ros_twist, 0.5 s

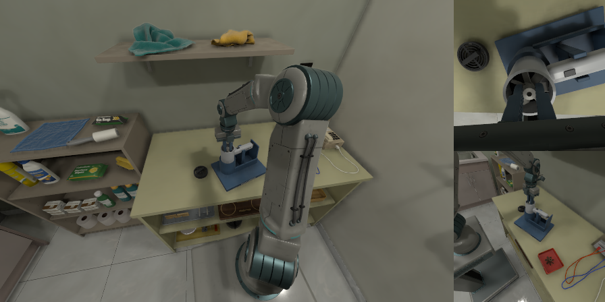R 527 -12 1003, 1 0 -100, 3 -100 0, 16. Camera 2 129 1523, 69 -18 -70, -25 -97 0

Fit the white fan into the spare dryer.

twist: {linear: {x: 0.000, y: 0.000, z: -0.035}, angular: {x: 0.00, y: 0.00, z: 0.00}}
gripper: {position: 0.000}
